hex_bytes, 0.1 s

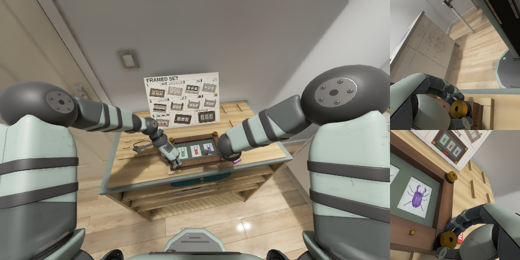R 136 535 332, 0 100 -2, 33 1 94, 26, tips 13 21 104, 20 59 106, 6 60 105, -9 35 48. L -105 538 290, 0 100 -2, -85 0 53, 24, tips 12 -22 104, 21 -58 105, 4 -60 105, -8 -35 48. Base. Head 0 47. Camera 1449, 0 73 68, 100 0 0

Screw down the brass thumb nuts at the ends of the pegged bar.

7FE7FD7FA8088075D498A8008008008008008008017F17FF8008008007FF7F57FC80A7F75AB9B480180F80D80080080080D809809800800800800800800800800
